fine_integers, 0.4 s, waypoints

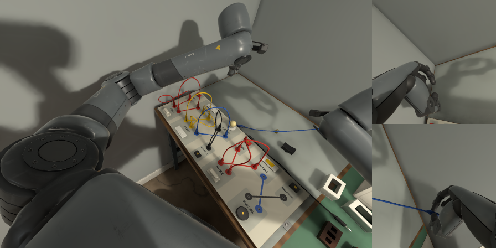R 610 -295 962, 9 -46 -88, 97 -14 18, 0, tips 18 36 108, 25 57 109, 6 45 63, -14 43 56. L 670 109 1008, 4 1 -100, -100 0 -4, 10, tips 17 -28 108, 26 -64 109, 6 -44 75, -13 -40 66. Base. Head 28 52. Camera 132 35 1331, 53 29 -79, 47 -88 -1
61036,-29535,96249,20742,17142,-3234,0,1807,3571,10765,2484,5691,10869,560,4510,6330,-1354,4257,5621,66955,10937,100770,-21939,21998,-340,997,1741,-2763,10783,2556,-6449,10864,560,-4370,7491,-1314,-4049,6627,0,0,0,4897,9079

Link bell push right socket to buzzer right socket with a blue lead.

60211,-35774,87448,21989,16270,-4155,0,1902,4255,10461,2484,5077,10534,560,4482,6394,-1341,4242,5652,66962,10956,100767,-21958,21967,-309,1022,1745,-2765,10775,2527,-6483,10867,560,-4371,7502,-1331,-4110,6666,-18,0,-2,4895,9079
